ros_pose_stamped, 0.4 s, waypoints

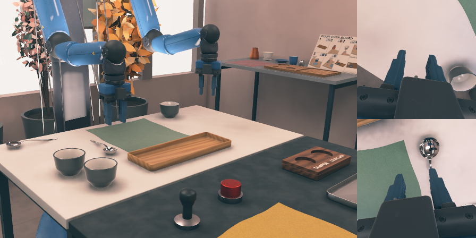R 543 -164 945, 0 0 -100, -5 -100 0, 43. L 541 259 988, 0 0 -100, -79 -61 0, 37. Base. Camera 1643 -837 1316, -73 63 -27, 65 76 2
right_pose: {position: {x: 0.5430, y: -0.1643, z: 0.9454}, orientation: {x: -1.000, y: 0.027, z: 0.002, w: 0.000}}
right_gripper: {position: 0.0428}
left_pose: {position: {x: 0.5407, y: 0.2589, z: 0.9883}, orientation: {x: -0.898, y: 0.439, z: 0.003, w: 0.000}}
left_gripper: {position: 0.0374}
base: {forward: 0.0000, left: 0.0000, turn_left: 0.000}

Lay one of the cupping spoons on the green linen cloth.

right_pose: {position: {x: 0.5033, y: -0.1909, z: 0.8820}, orientation: {x: -0.999, y: 0.049, z: 0.003, w: 0.000}}
right_gripper: {position: 0.0318}
left_pose: {position: {x: 0.5632, y: 0.1755, z: 0.9542}, orientation: {x: -0.716, y: 0.698, z: 0.003, w: -0.001}}
left_gripper: {position: 0.0244}
base: {forward: 0.0001, left: 0.0002, turn_left: 0.000}
